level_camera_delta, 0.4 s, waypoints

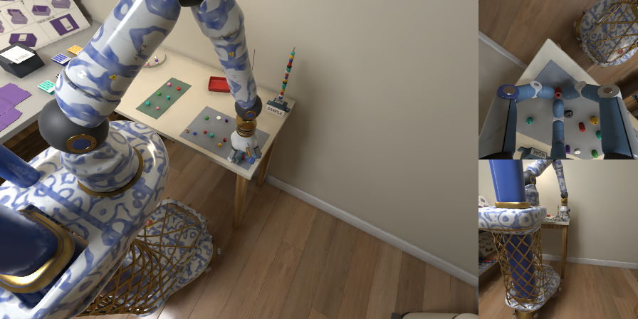R 51 687 454, 0 100 0, -95 0 31, 14, tips 0 -15 131, 13 7 130, -12 7 130. Base. Camera 1479, 5 84 54, 100 -6 0

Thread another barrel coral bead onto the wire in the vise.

R500511500500500500502t500499502i501500503m498501502 B500500500
